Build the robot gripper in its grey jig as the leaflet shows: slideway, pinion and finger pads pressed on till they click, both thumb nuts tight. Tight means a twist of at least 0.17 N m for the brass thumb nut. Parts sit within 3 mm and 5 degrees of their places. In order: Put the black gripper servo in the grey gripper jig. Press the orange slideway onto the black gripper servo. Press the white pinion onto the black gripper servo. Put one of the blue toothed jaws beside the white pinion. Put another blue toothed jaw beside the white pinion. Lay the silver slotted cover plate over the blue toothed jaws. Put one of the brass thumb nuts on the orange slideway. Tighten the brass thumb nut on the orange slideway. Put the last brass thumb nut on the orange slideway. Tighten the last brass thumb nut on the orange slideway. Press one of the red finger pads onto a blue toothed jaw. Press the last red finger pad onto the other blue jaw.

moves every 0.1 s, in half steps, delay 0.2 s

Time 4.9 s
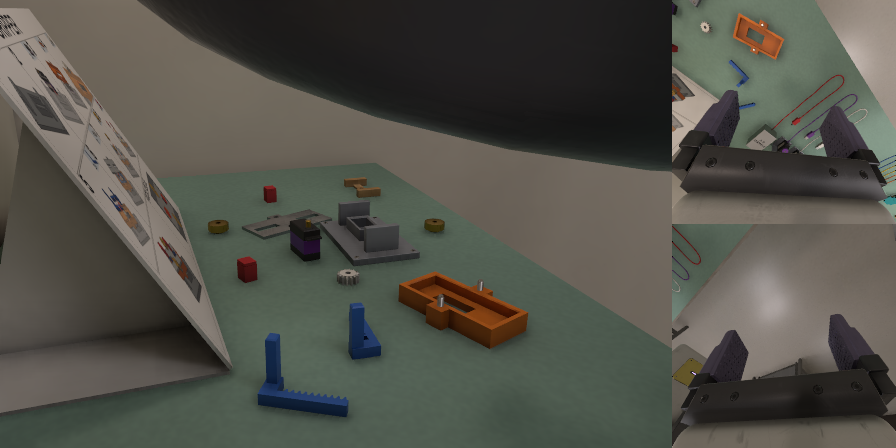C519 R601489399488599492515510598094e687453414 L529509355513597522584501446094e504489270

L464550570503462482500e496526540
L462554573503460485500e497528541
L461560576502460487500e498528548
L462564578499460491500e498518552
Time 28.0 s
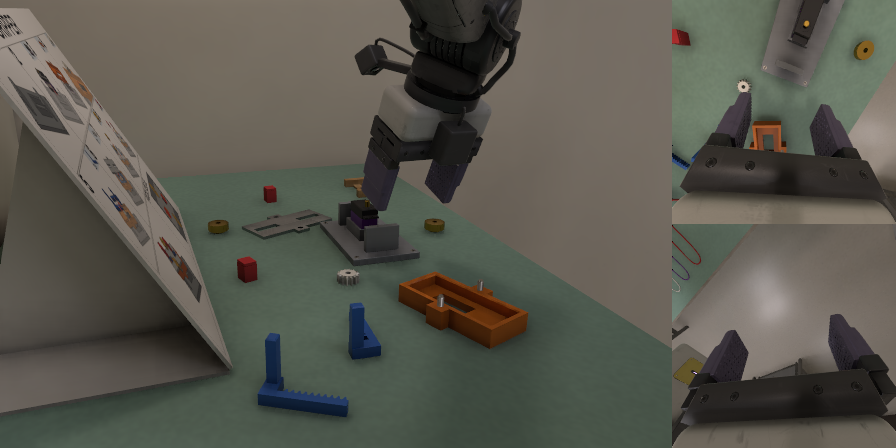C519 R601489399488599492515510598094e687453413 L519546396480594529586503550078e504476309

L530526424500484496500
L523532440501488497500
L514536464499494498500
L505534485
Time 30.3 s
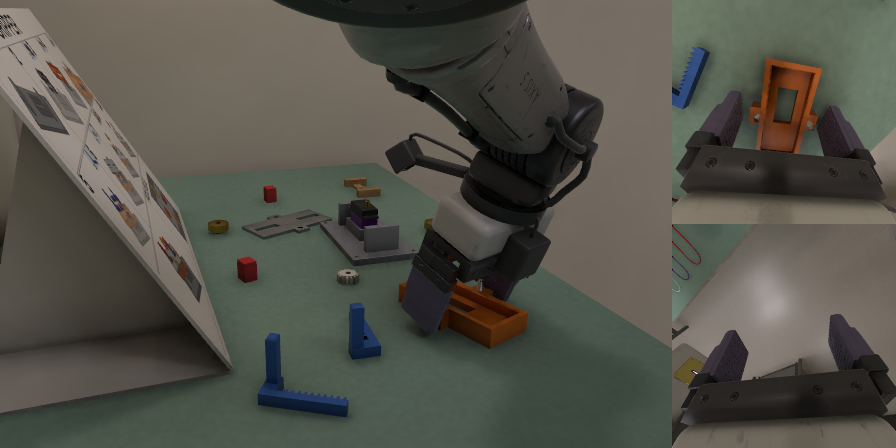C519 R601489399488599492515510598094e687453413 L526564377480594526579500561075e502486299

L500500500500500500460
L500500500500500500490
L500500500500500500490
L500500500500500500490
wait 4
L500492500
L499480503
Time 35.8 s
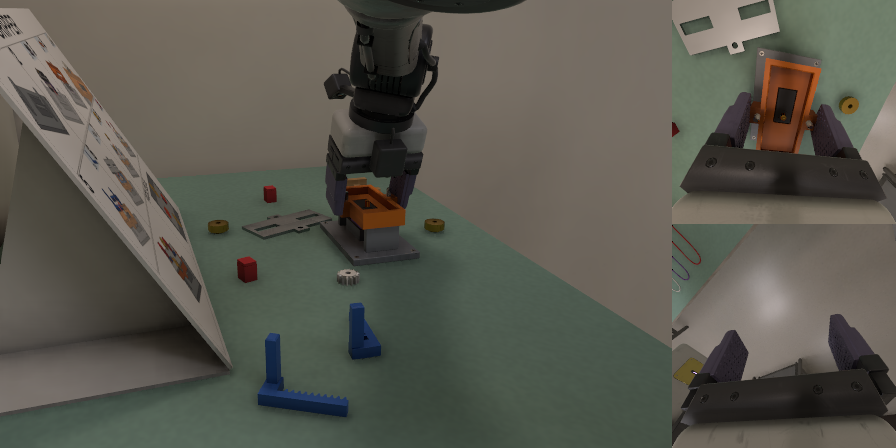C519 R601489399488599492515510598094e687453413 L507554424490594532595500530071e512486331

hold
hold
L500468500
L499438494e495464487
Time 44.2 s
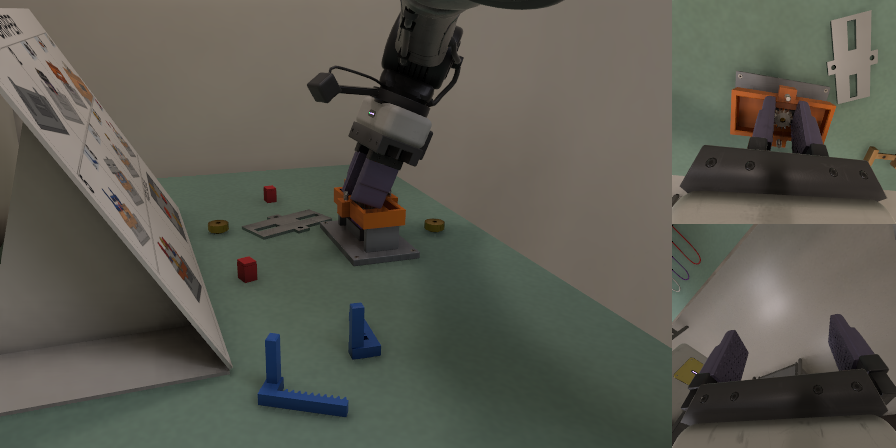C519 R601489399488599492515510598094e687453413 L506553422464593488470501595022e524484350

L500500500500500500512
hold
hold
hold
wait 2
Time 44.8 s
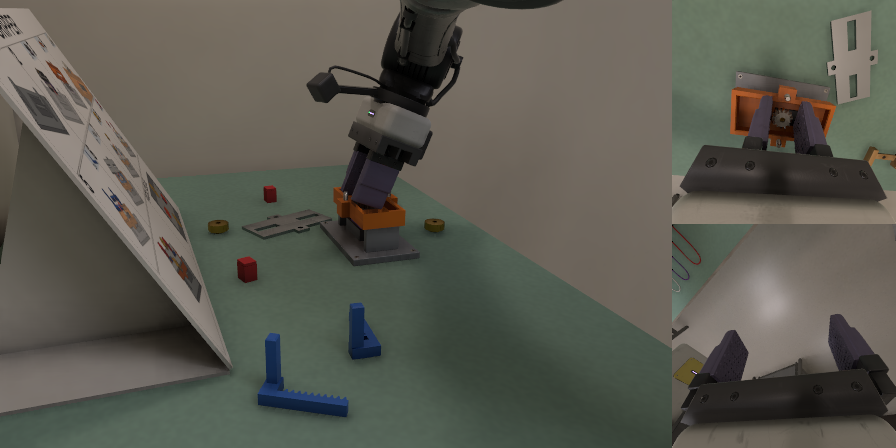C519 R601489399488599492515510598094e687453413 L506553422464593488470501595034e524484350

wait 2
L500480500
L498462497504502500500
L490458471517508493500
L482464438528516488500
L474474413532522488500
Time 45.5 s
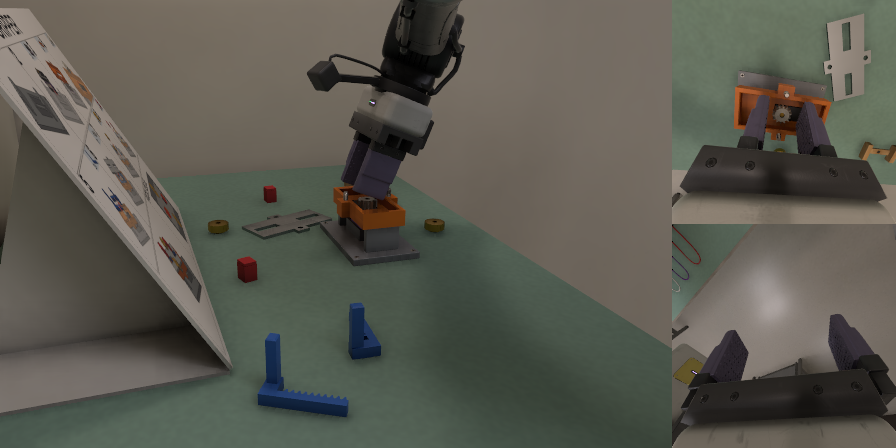C519 R601489399488599492515510598094e687453413 L505546420466594494473496596034e519480344

L476484400532526488500
L479492397524524493500
L476494396513522499500
L472498393502520503500
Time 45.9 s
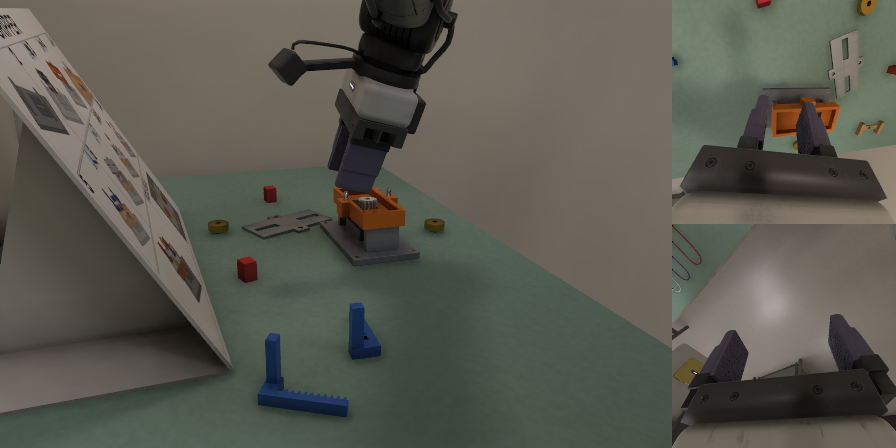C519 R601489398488599492515510598094e687453413 L500542399474594521488476596034e504480311

L470502390491518505500e491508394
L470504390482518508500
L470506390478516510500
L471512392476514510500
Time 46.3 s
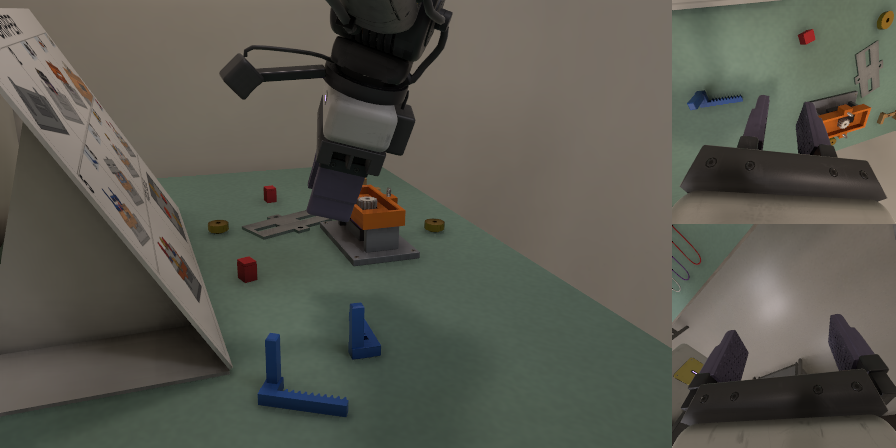C519 R601489399488599492515510598094e687453413 L494542375473594520504480598034e502482286

L473516395476514510500
L477520409481514507500
L481524428487510505500
L488530456492506502500
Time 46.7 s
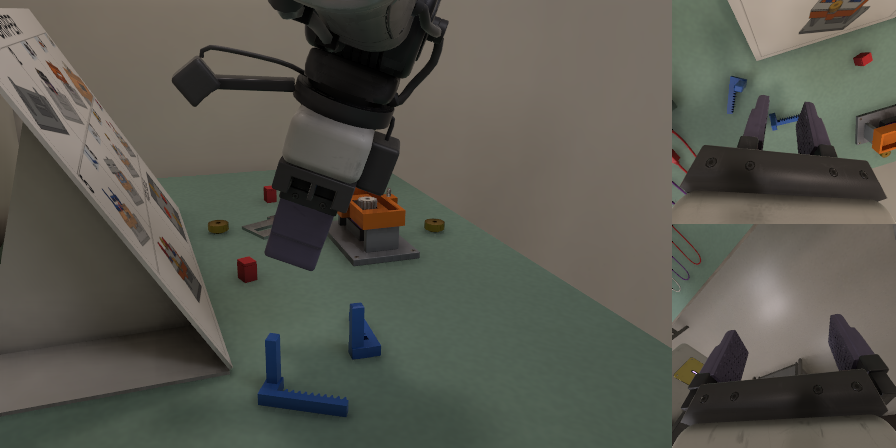C519 R601489399488599492515510598094e687453413 L489544355469594509515495599034e504488268

L495532480
L497520495
hold
hold
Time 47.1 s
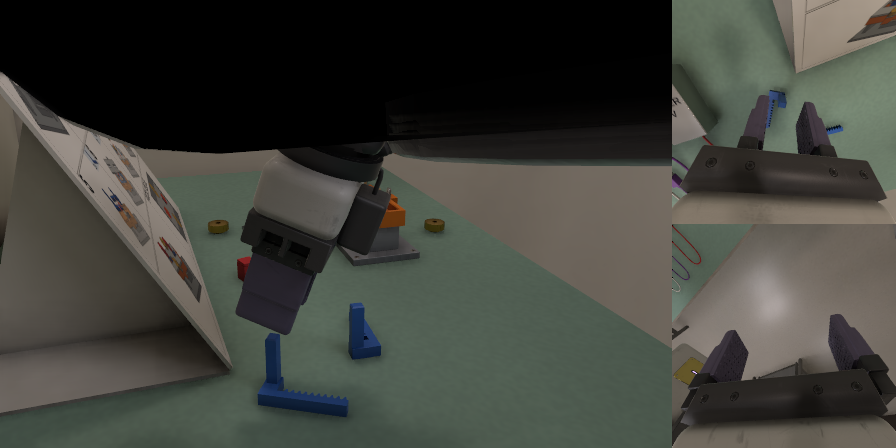C519 R601489399488599492515510598094e687453413 L487550346468594506519500598034e505490264

hold
L500520500500502500494
L501538502500504500500
L502542499
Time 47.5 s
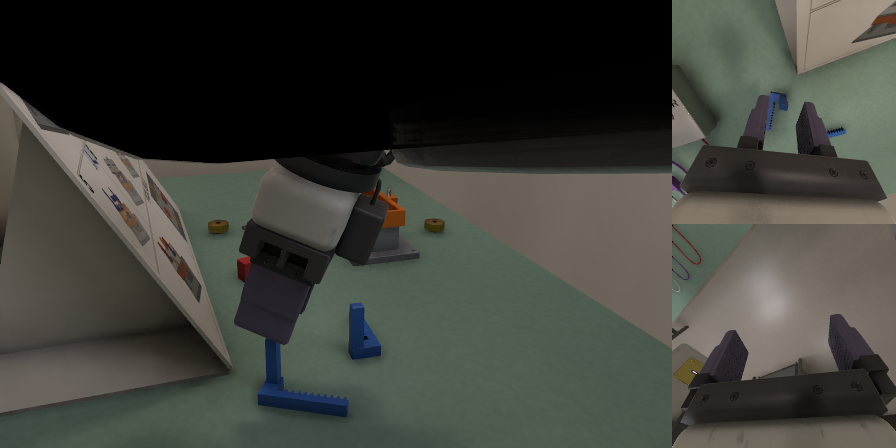C519 R601489399488599492515510598094e687453413 L487552346468594506519500598034e505490264

L502536499
L500522500
L500508500
hold
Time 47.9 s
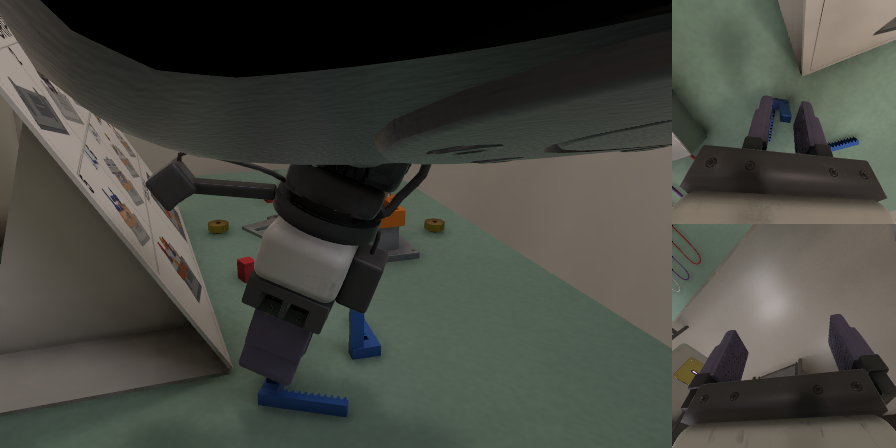C519 R601489399488599492515510598094e687453413 L487560346468594507520500598028e505490266

hold
hold
hold
L500500500500500500472
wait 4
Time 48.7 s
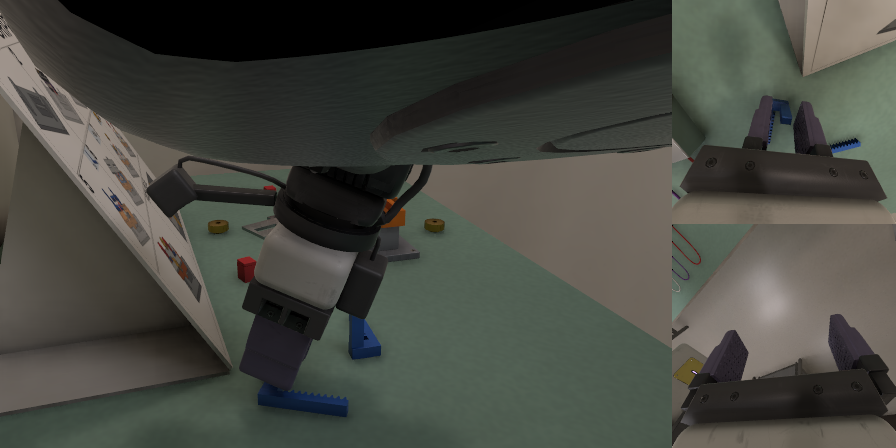C519 R601489399488599492515510598094e687453413 L487560346468594507520500598022e505490266

hold
hold
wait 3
L500492500
L500480504500502500500
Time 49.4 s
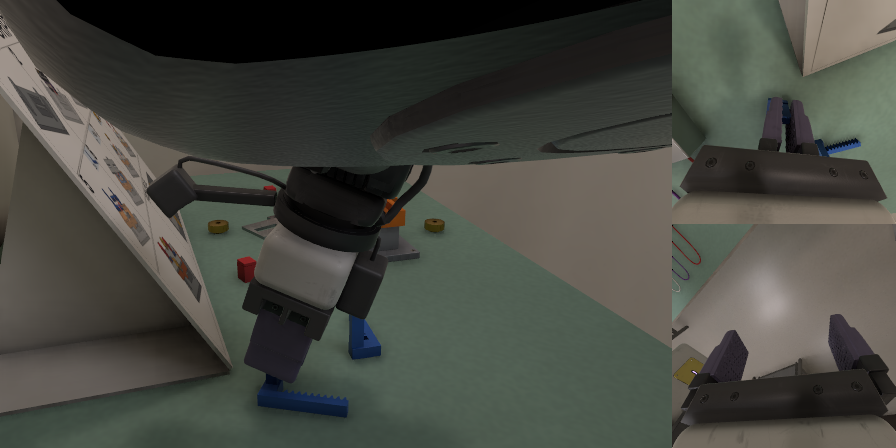C519 R601489399488599492515510598094e687453413 L487560346468594507520500598009e505490266

L504458514500506500500
L507440531502510499500
L513434562503522498500
L519438588505532497500
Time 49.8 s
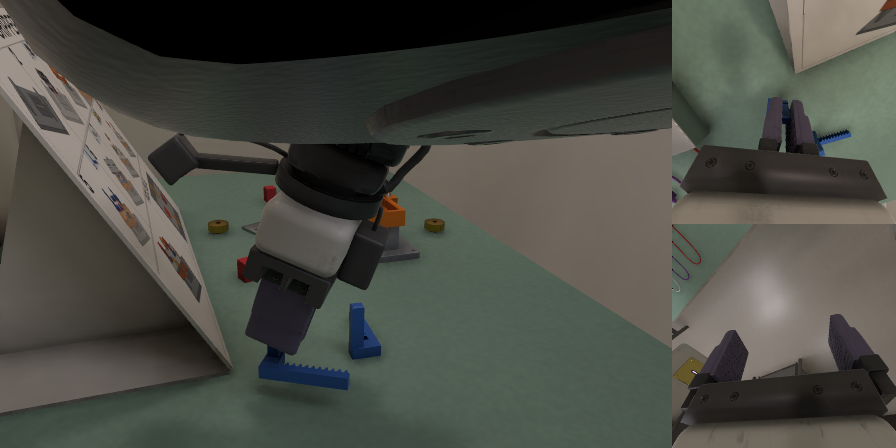C519 R601489399488599492515510598094e687453413 L488550351469595510527499596009e505489266

L523450607504538500500e490468578
L525464613504540502500e491462591
L526472615502542503500
L526480615500542504500
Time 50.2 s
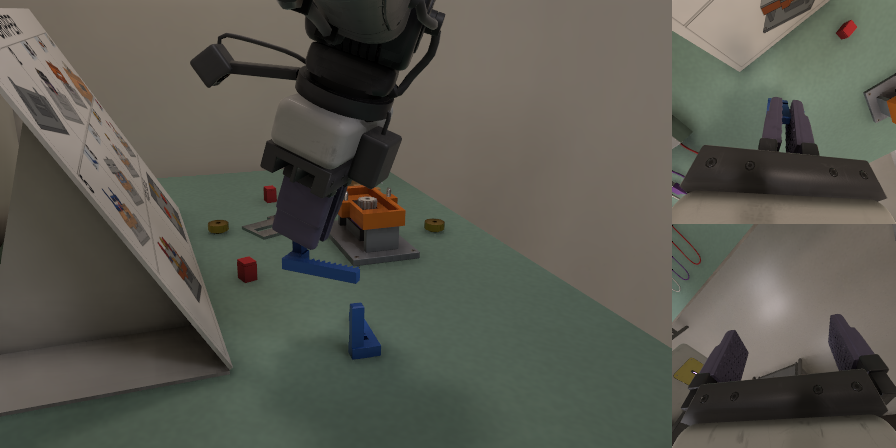C519 R601489399488599492515510598094e687453413 L492540372472594519550497586009e502483282

L527486617499540505500
L528490618497540506500
L527496617496542505500e524480611
L527502614495542503500
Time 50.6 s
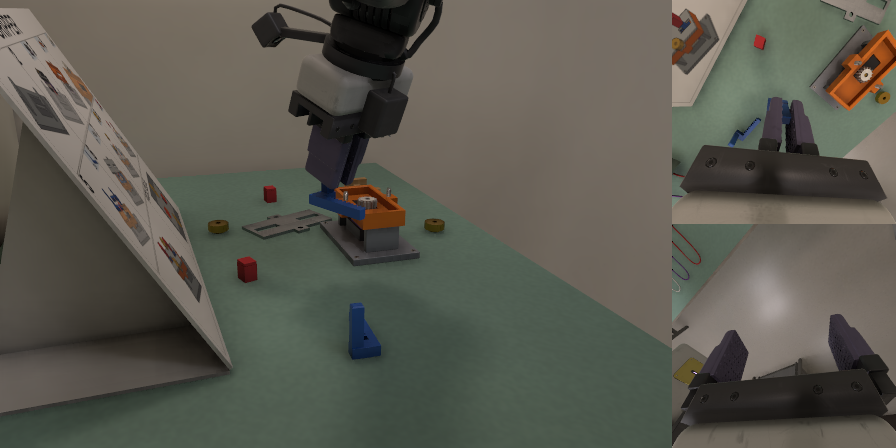C519 R601489399488599492515510598094e687453413 L499537401477594526577501563009e504478306

L526506612497540499500
L526514603498538497500
L519522584501532497500
L514530564503524498500
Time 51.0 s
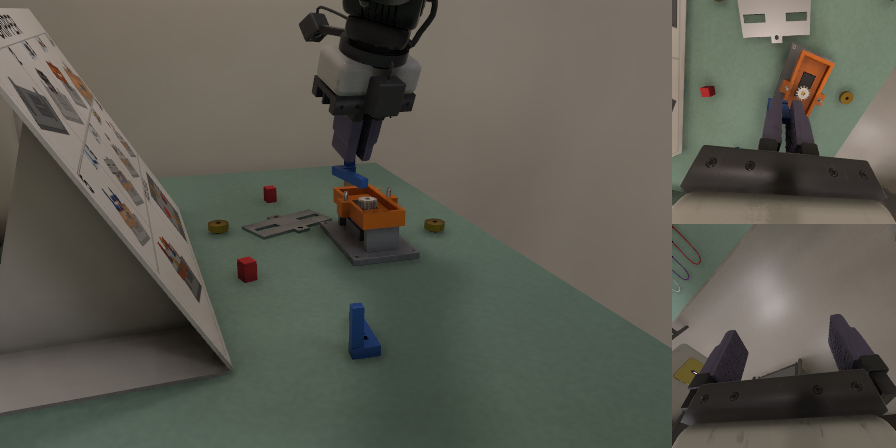C519 R601489399488599492515510598094e687453413 L504538422485595529591502540009e511478329

L508532533502512499500
L502528508
L498516497500500500500
L496506498
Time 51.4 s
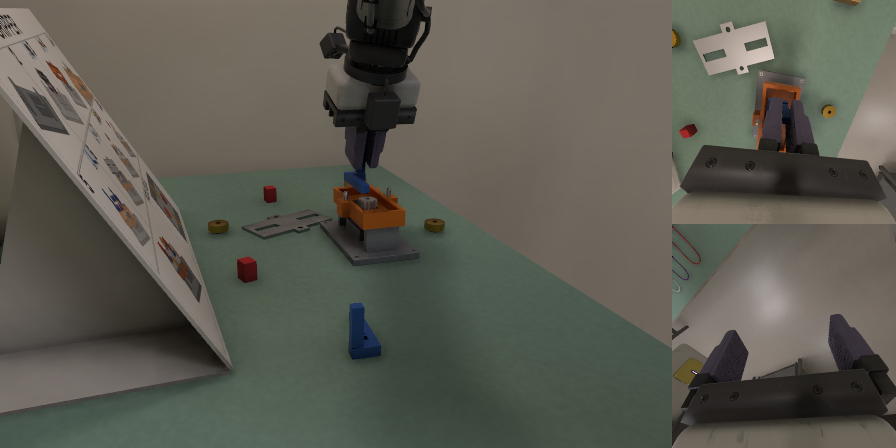C519 R601489399488599492515510598094e687453413 L506545431490594531595501530009e515482337

hold
hold
hold
L499504498
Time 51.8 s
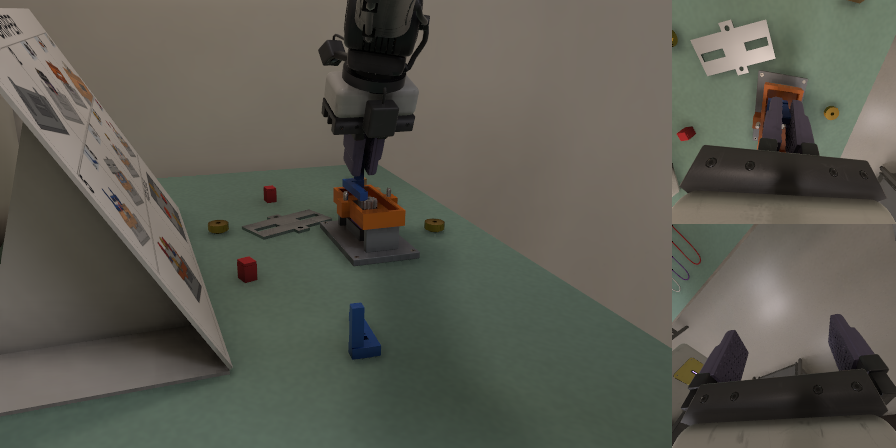C519 R601489399488599492515510598094e687453413 L506545431490594531595501530009e515483337

L499506498
L500508500
L500510500
L500510500
L500510500502500499500
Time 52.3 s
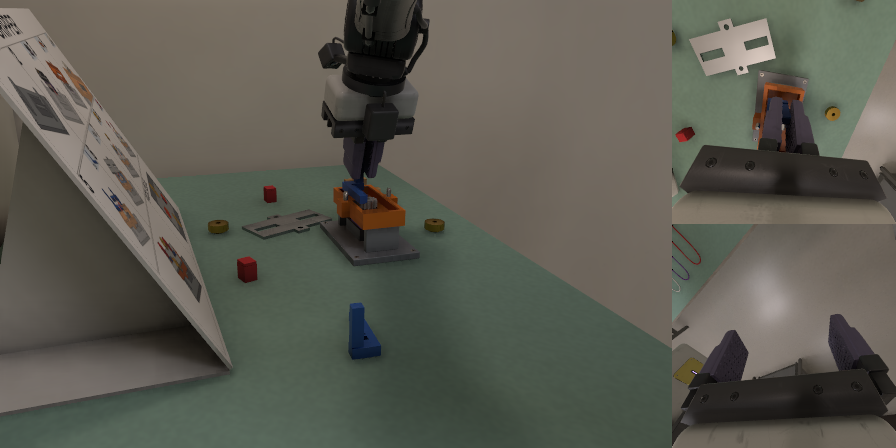C519 R601489399488599492515510598094e687453413 L506546431490594531595501530009e515484337

L500510500
L500508500
L500504500
hold
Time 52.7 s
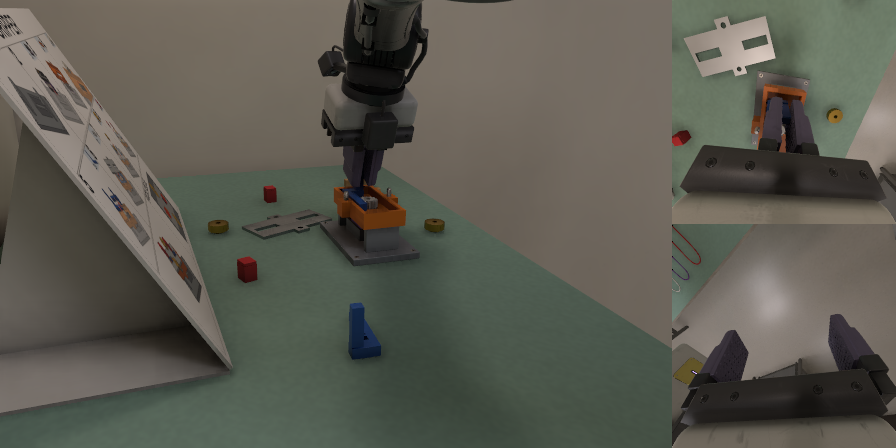C519 R601489399488599492515510598094e687453413 L505549431490594532595500530009e515485337

hold
L500502500500500500512
hold
hold
hold
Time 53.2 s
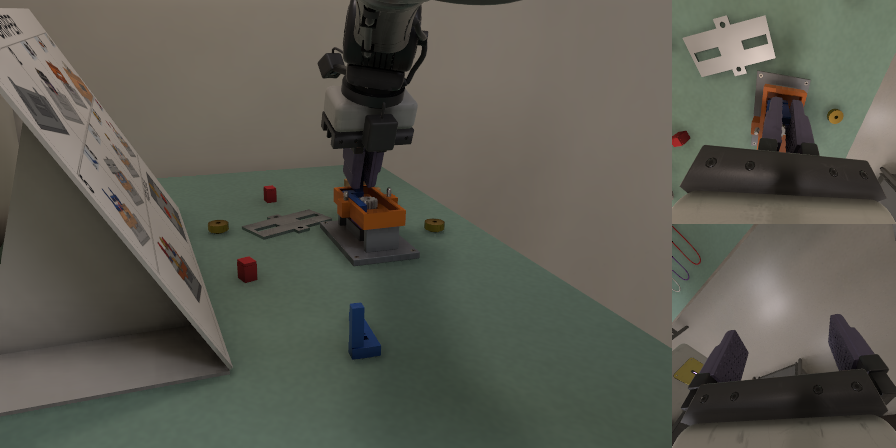C519 R601489399488599492515510598094e687453413 L505549431490594531595500530010e515485337

hold
hold
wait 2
L500466500500500500507
L500434493
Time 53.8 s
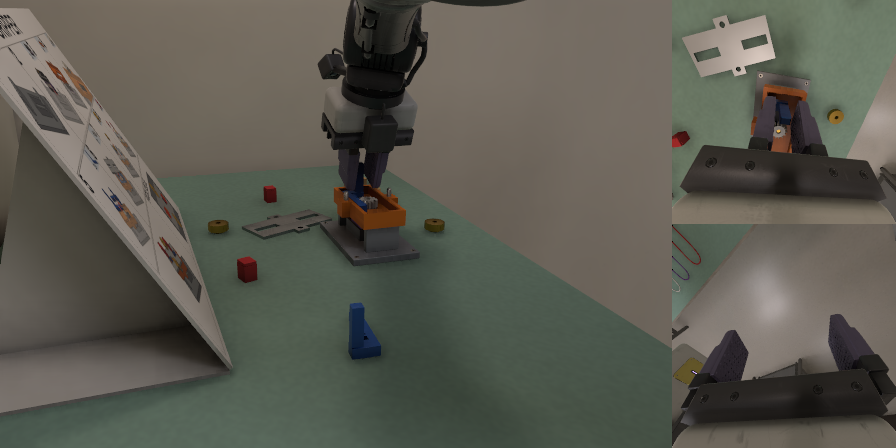C519 R601489399488599492515510598094e687453413 L505549431490594532595500530021e515485337

L495434456499500505500
L492454415498500513500e462462416
L491476387497500515500e460468400
L493490377495500515500
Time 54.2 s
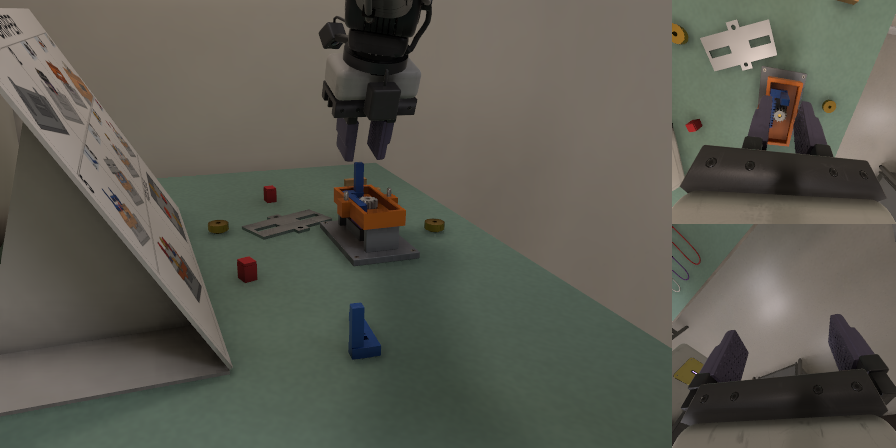C519 R601489399488599492515510598094e687453413 L505536422485594531595505530028e510477327

L493500377493500511500
L491504378491500508500
L493510377492502502500
L495516378495502496500
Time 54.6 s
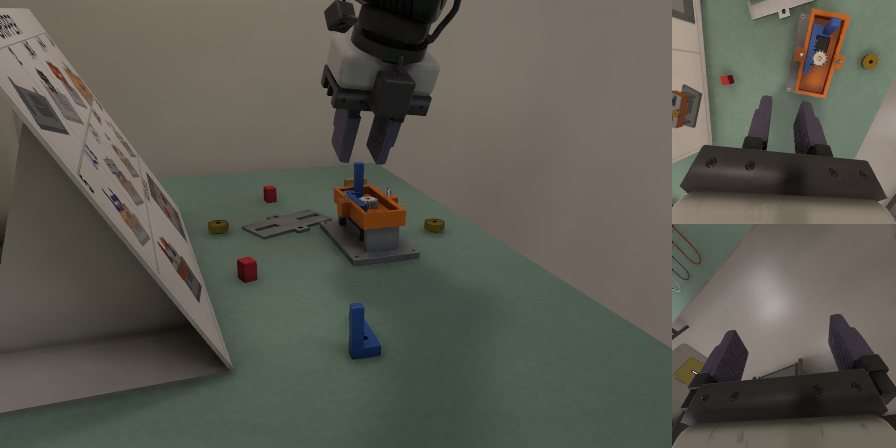C519 R601489399488599492515510598094e687453413 L503535395477593527594515530028e503477302

L496524382501504490500
L498532390505506485500
L499542408506504483500
L500548428507504484500
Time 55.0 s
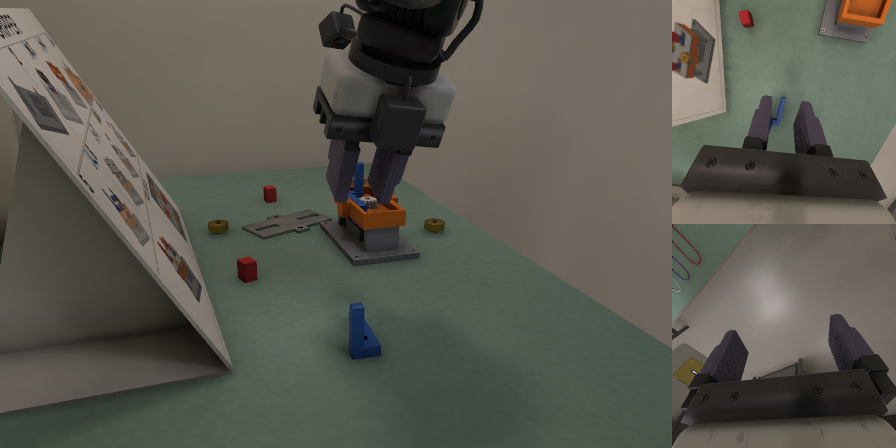C519 R601489399488599492515510598094e687453413 L503540369484594529596509527028e503485275

L499548459
L500542484502502496500
L499526498
hold
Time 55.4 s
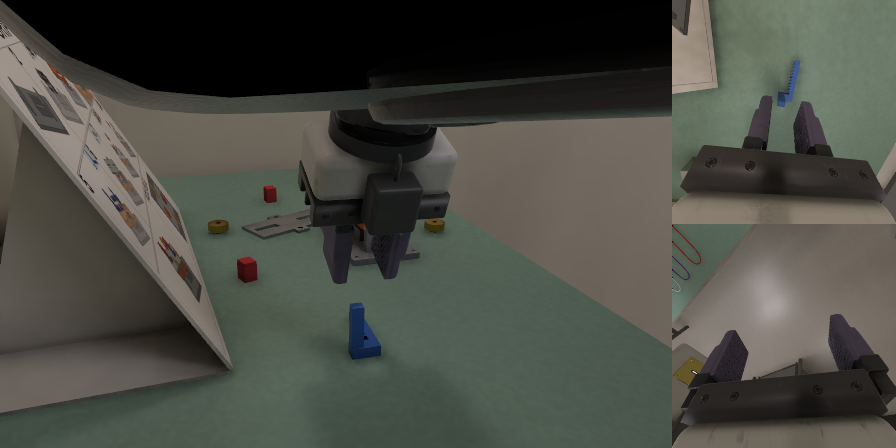C519 R601489399488599492515510598094e687453413 L503550359491594533597500525028e505490264

hold
hold
L500518500
L500538500
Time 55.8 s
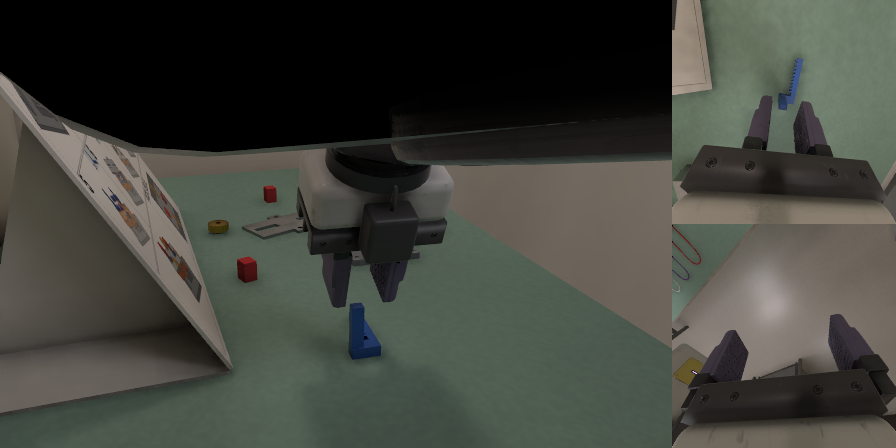C519 R601489399488599492515510598094e687453413 L503551359492594533597500525028e505490264

L500542500
L500536500
L500522500
hold
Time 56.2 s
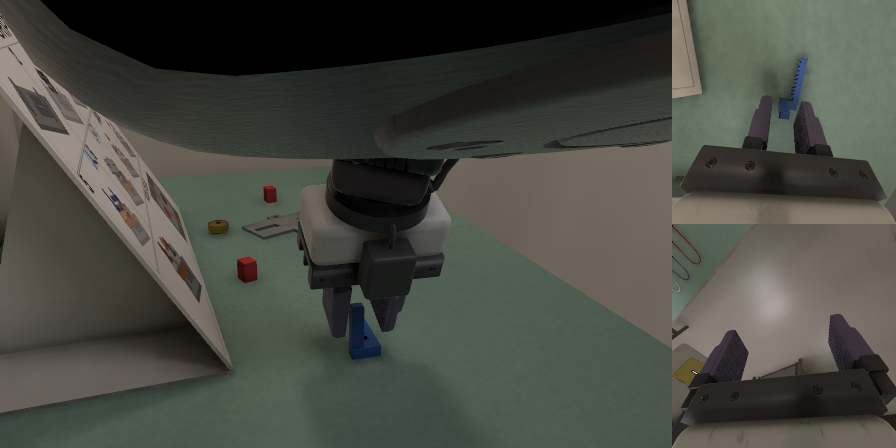C519 R601489399488599492515510598094e687453413 L503560359492594533597500524028e505490266

hold
hold
L500500500500500500472
hold
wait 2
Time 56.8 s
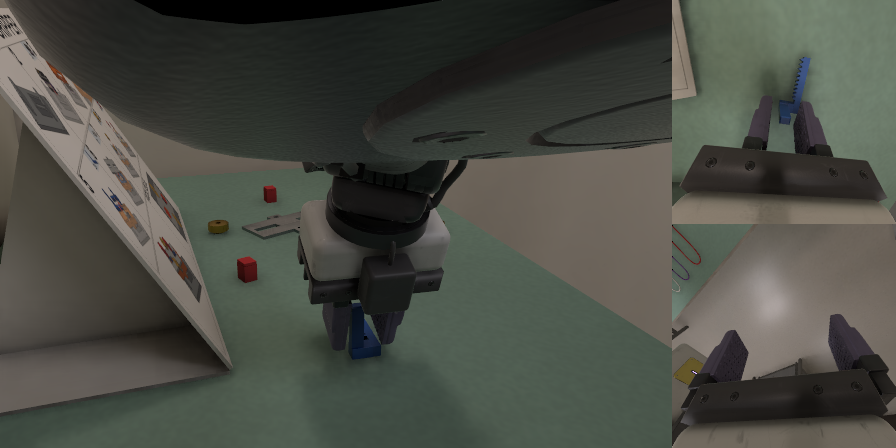C519 R601489399488599492515510598094e687453413 L503560359492594533597500525023e505490266

hold
hold
hold
hold
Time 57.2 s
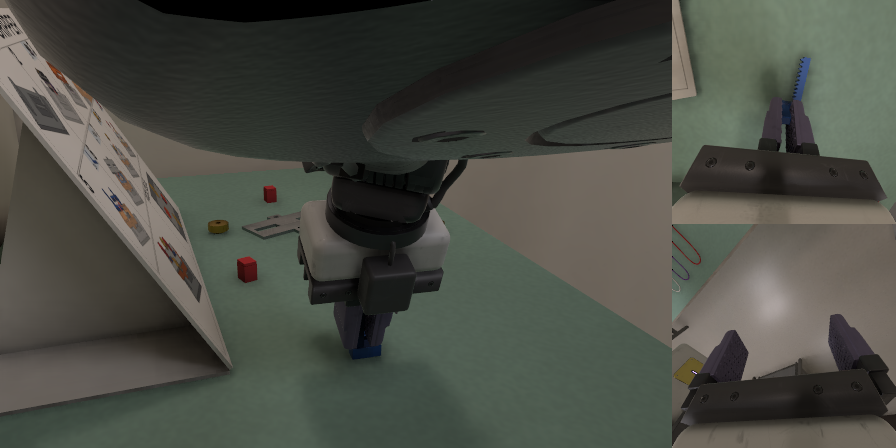C519 R601489399488599492515510598094e687453413 L503560359492594533597500525009e505490266

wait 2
L500492500
L499480503
L499458510498500504500
L503438524495498508500
L506434554491496512500
L508438581490494518500
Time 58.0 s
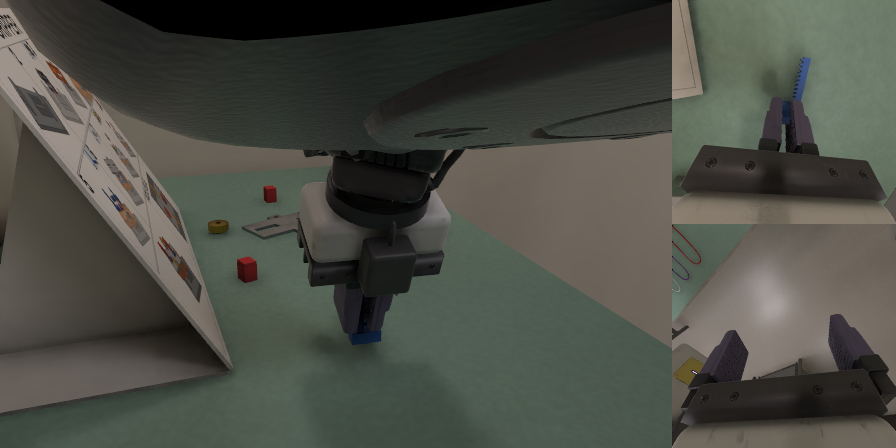C519 R601489399488599492515510598094e687453413 L503552361489594531597503525009e504489267

L512450600493494516500e490458613
L514464607497496511500
L516474611502496503500
L519488612508498493500
